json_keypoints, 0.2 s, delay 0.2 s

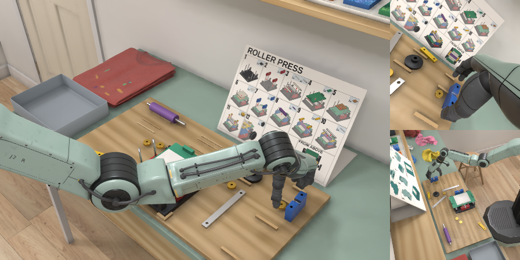R 787 -186 102, -1 1 -100, 96 29 -1, 88, tips 19 2 149, 31 109 150, 8 109 149, -13 48 79. Base. Camera 174 -765 965, 40 67 -62, 84 -54 -4
{"arm": {"points": [788.2, -187.2, 221.7, 735.2, -201.6, 102.2, 838.2, -170.4, 101.3], "thumb": [19.2, 2.5, 148.8], "index": [31.1, 109.1, 149.9], "middle": [7.9, 109.3, 149.5], "ring": [-13.3, 48.0, 79.5]}, "base": [0.0, 0.0, 0.000]}

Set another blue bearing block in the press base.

{"arm": {"points": [805.5, -203.3, 214.2, 754.1, -219.4, 94.2, 857.2, -188.1, 94.2], "thumb": [19.3, 2.1, 148.8], "index": [31.1, 109.3, 149.9], "middle": [7.8, 109.5, 149.5], "ring": [-13.3, 48.0, 78.9]}}
